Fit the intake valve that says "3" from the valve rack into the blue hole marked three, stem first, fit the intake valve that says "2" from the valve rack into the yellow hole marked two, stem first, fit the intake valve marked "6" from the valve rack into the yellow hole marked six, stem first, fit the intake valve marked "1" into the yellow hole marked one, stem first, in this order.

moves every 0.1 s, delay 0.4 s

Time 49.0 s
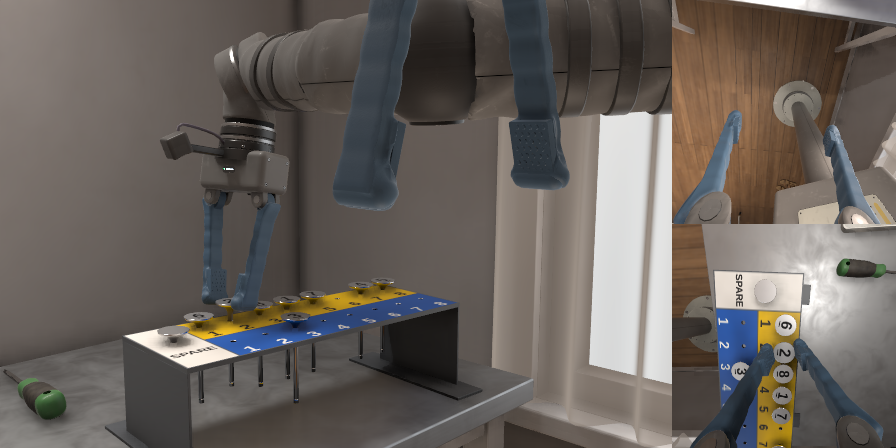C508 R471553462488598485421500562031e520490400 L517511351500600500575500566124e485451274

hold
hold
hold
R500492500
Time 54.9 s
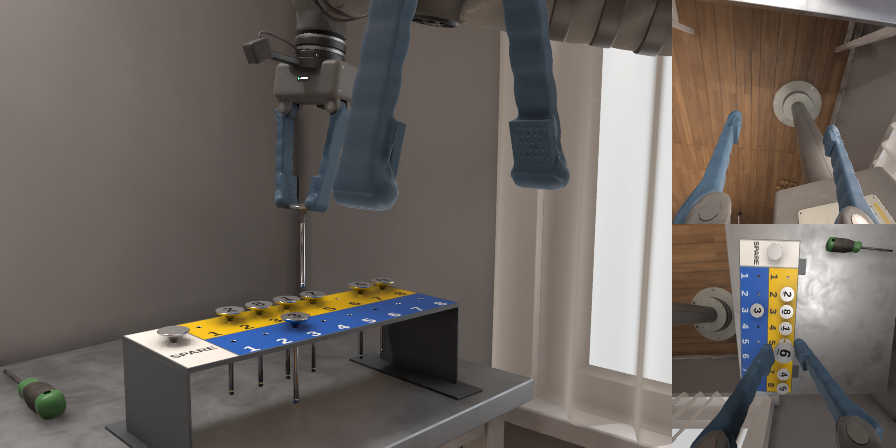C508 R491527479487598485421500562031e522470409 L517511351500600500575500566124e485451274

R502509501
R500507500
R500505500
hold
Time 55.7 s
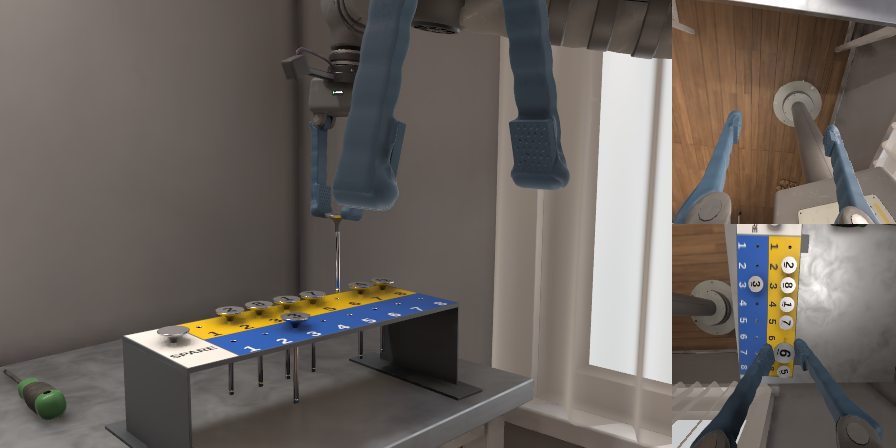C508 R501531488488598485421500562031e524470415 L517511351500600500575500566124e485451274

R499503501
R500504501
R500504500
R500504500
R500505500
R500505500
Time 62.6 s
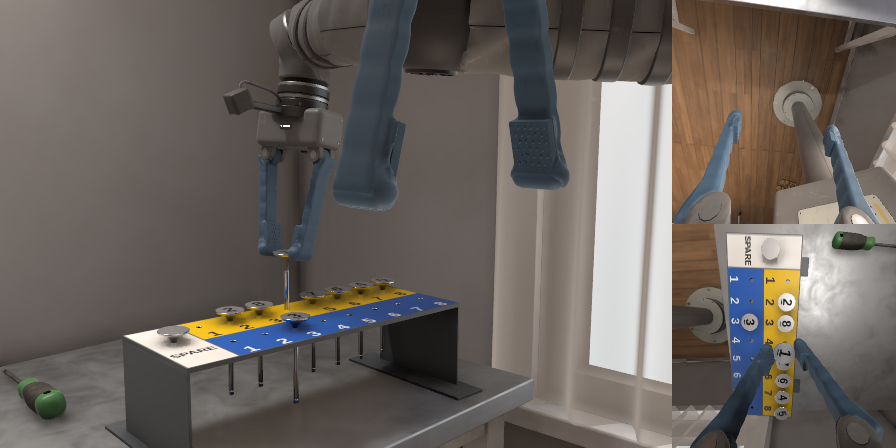C508 R486539475488598486421499562031e521479405 L517511351500600500575500566124e485451274

R482492485
R473497477
R465499470
R460500467
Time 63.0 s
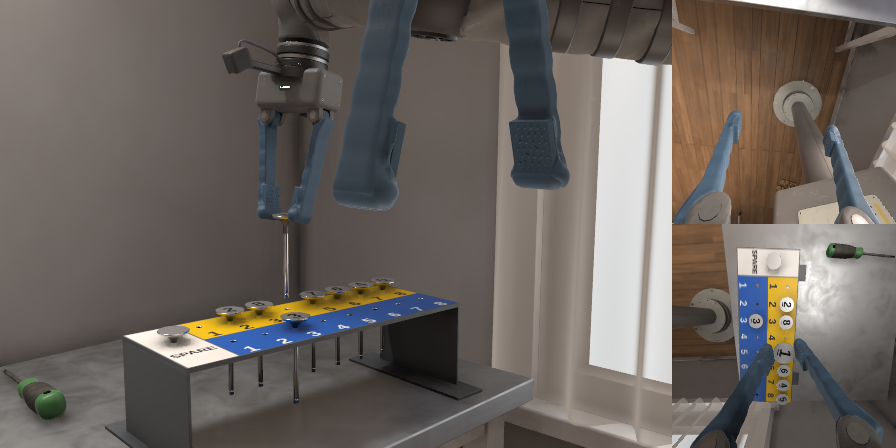C508 R486529475488598486421500562031e521473406 L517511351500600500575500566124e485451274

R460500466
R464501469
R472503476
R480504483
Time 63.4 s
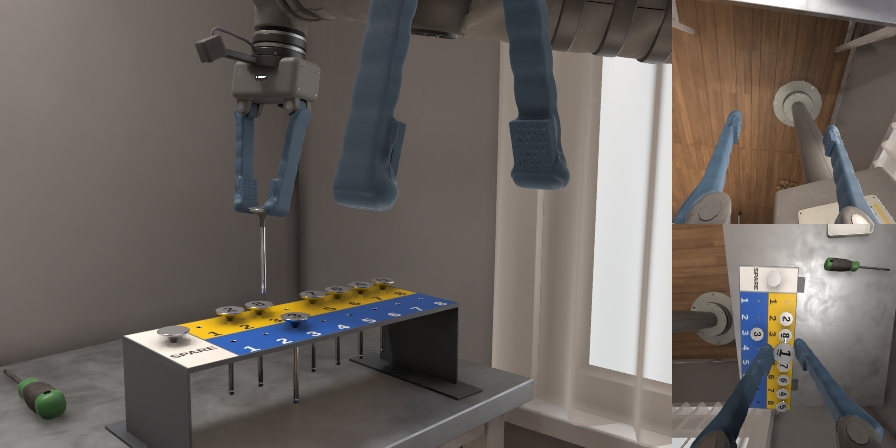C508 R478527468489598486421500562031e521473403 L517511351500600500575500566124e485451274

R489507491
R495509497
R499509499
R500508500
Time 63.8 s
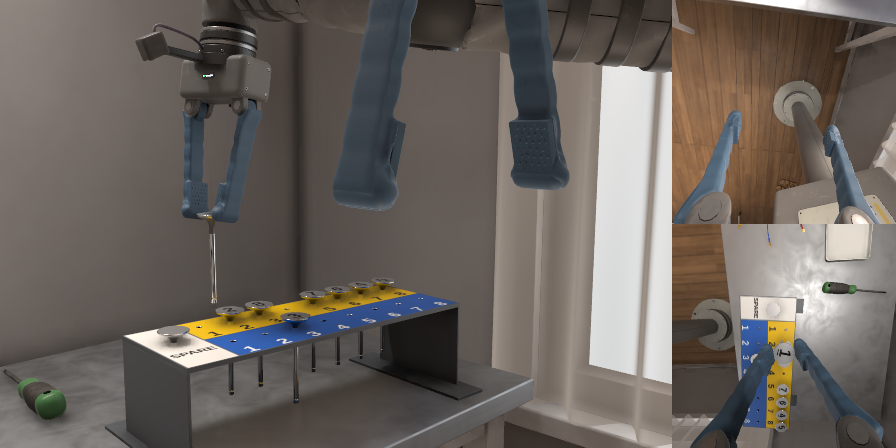C508 R467527459489598486421500562031e520476400 L517511351500600500575500566124e485451274

hold
hold
hold
hold
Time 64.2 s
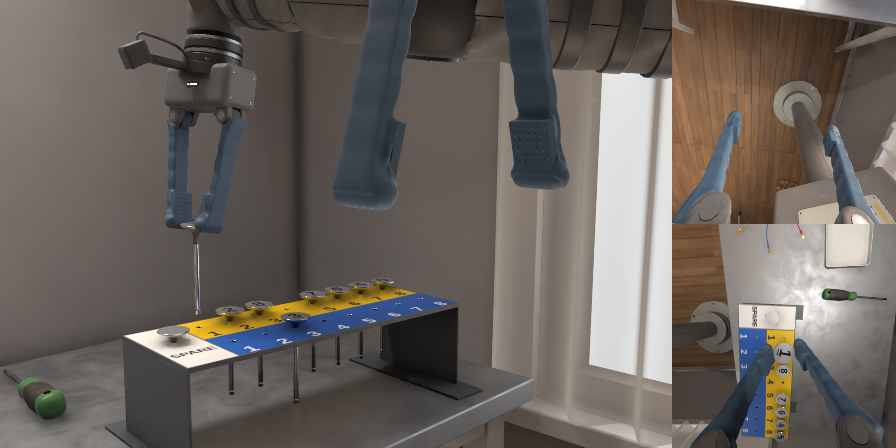C508 R463530456488598485421500562031e520478399 L517511351500600500575500566124e485451274

R500501500e500497500
R500503500
R500504500
R500504500
R500504500
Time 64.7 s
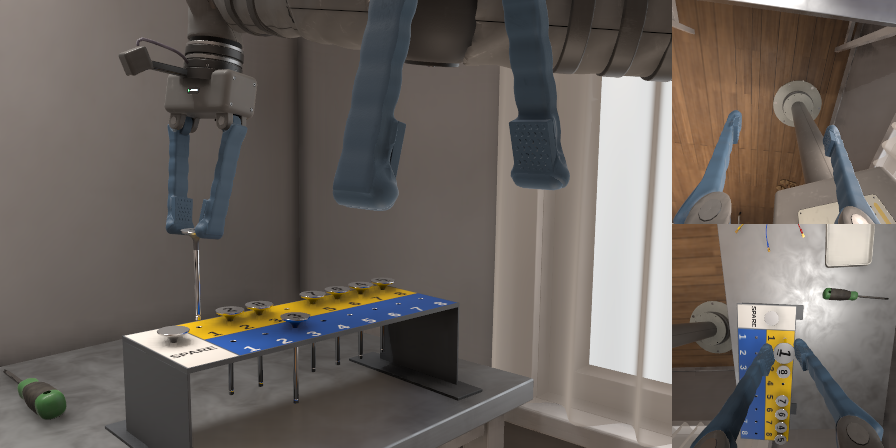C508 R463531456488598485421500562031e520479399 L517511351500600500575500566124e485451274

R500504500
R500504500
R500505500
hold
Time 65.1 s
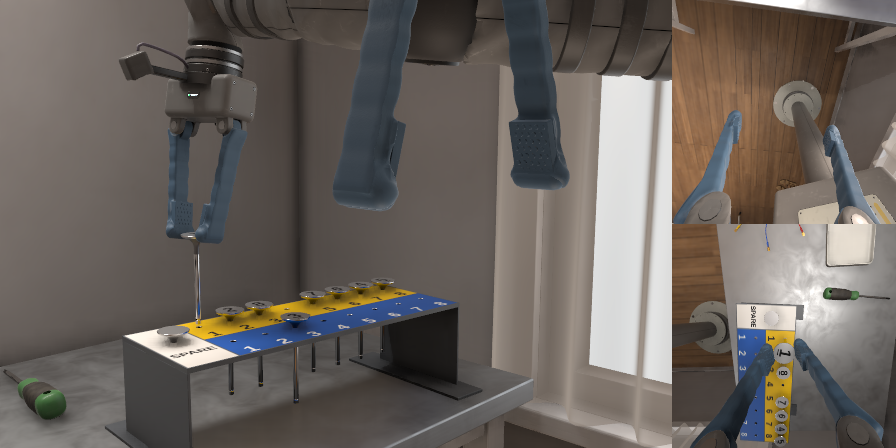C508 R463533456488598485421500562031e520478399 L517511351500600500575500566124e485451274

hold
hold
hold
R501505500
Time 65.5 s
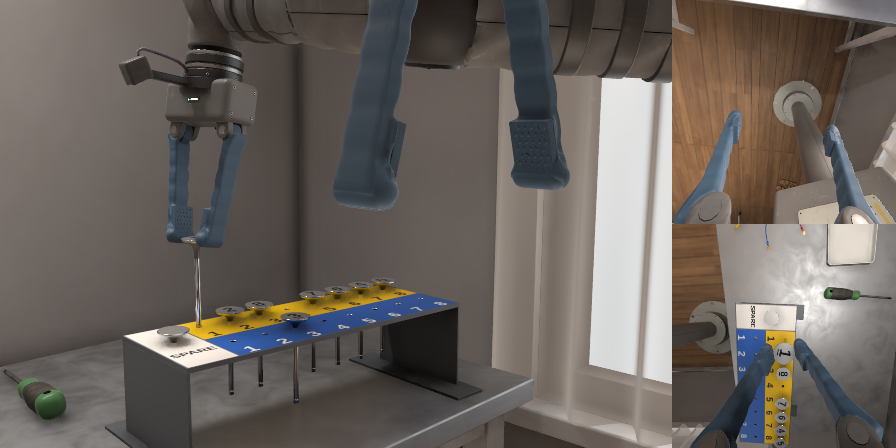C508 R463534456488598485421500562031e520479399 L517511351500600500575500566124e485451274

R501512500
R501522500
R500529500
R500535500
R500537500
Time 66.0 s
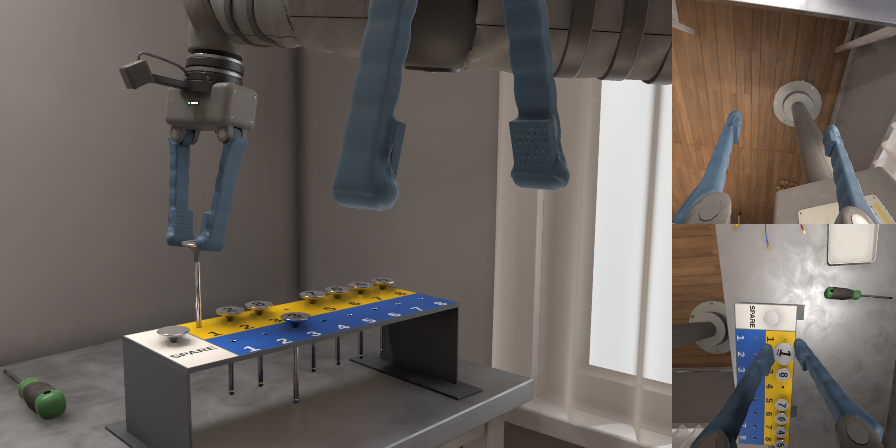C508 R463535456488598485421500562031e520480399 L517511351500600500575500566124e485451274

R500535500501500501500
R500529500
R500521500
R500513500500500500519
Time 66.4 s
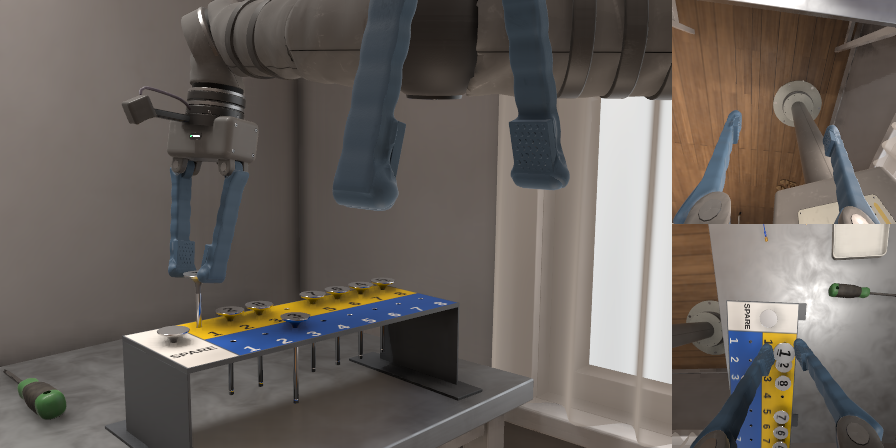C508 R463543456488598485421500562031e520485398 L517511351500600500575500566124e485451274

R500507500
R500503500
hold
hold
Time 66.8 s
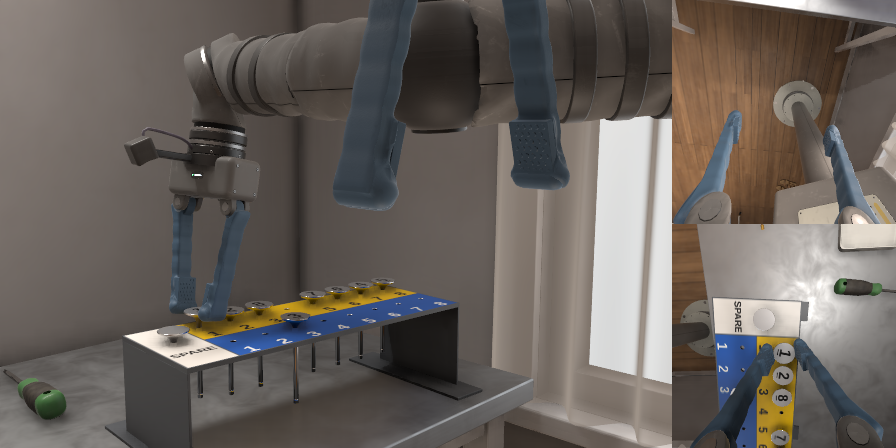C508 R463554455488598486421499562031e520491397 L517511351500600500575500566124e485451274

hold
hold
hold
R500495500
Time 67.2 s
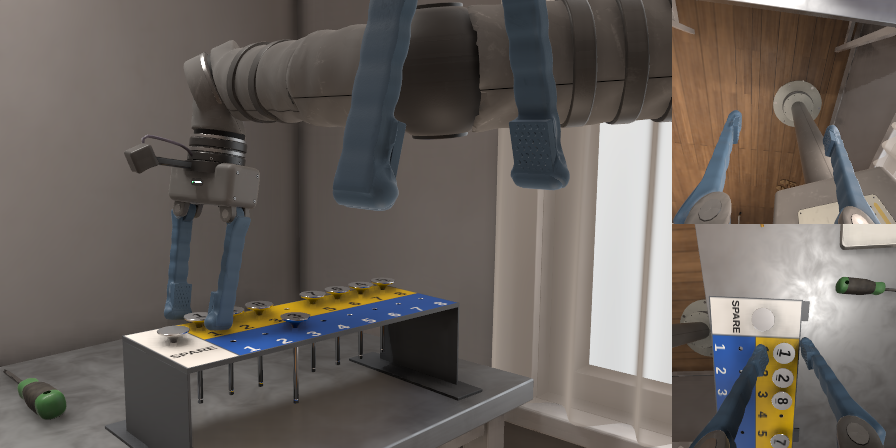C508 R463555456488598486421499562050e520492397 L517511351500600500575500566124e485451274

R500488500
R501475501
R501463502
R504450504
R505442506
R506443507
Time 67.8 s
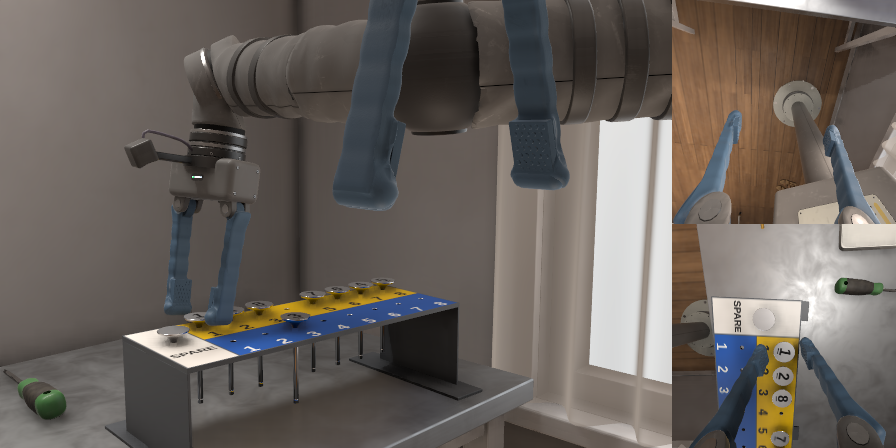C508 R463554456488598486421499562050e520491397 L517511351500600500575500566124e485451274

R506449507e503466509
R504462505
R503474504
R502486502
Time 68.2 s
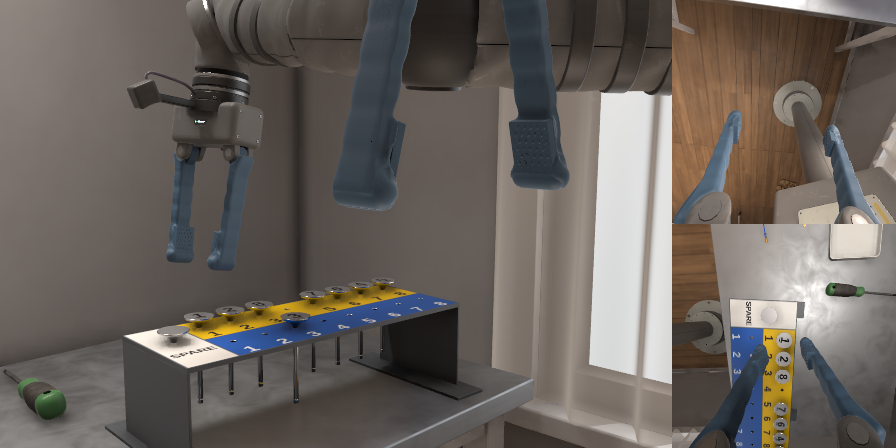C508 R464537457487598486421499562050e520483398 L517511351500600500575500566124e485451274

hold
hold
hold
hold
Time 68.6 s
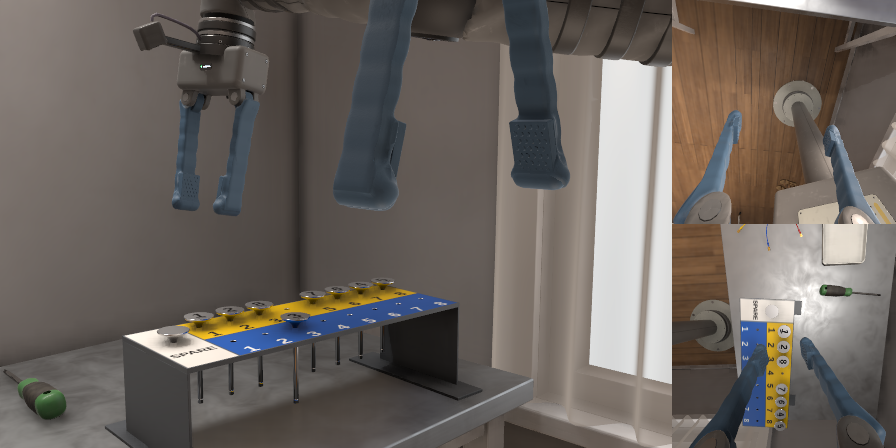C508 R466524459488598486421499562050e521474400 L517511351500600500575500566124e485451274

hold
hold
hold
hold
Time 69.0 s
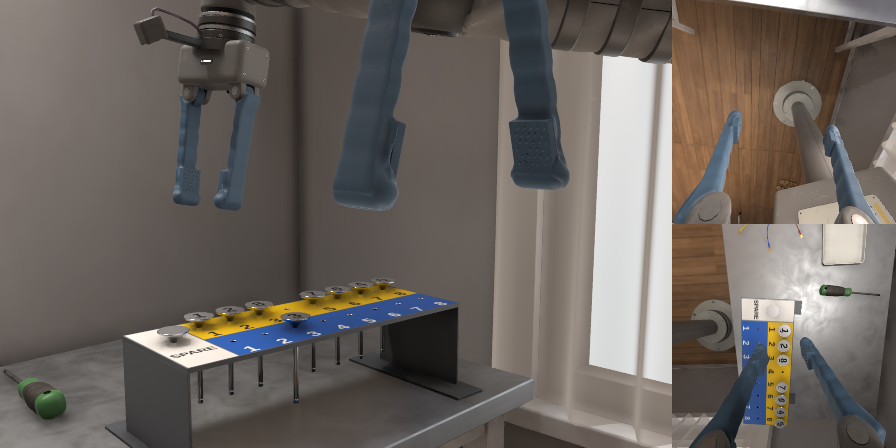C508 R466523459488598486421499562050e521473400 L517511351500600500575500566124e485451274

hold
hold
hold
hold
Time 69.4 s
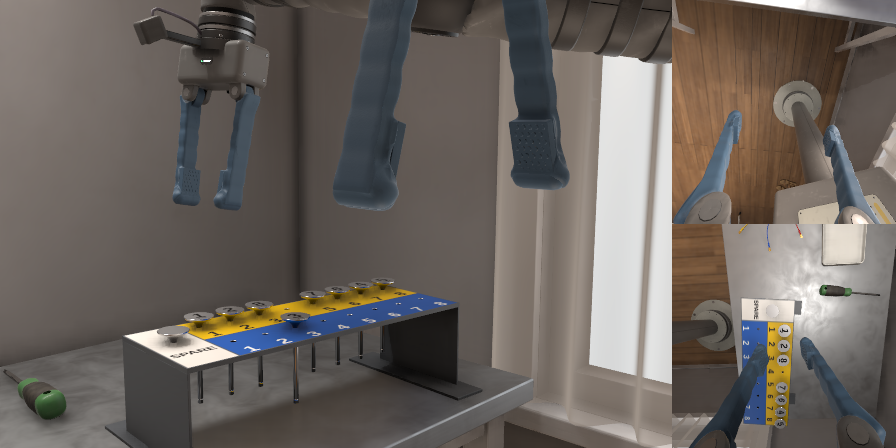C508 R466523459488598486421499562050e521473400 L517511351500600500575500566124e485451274

done
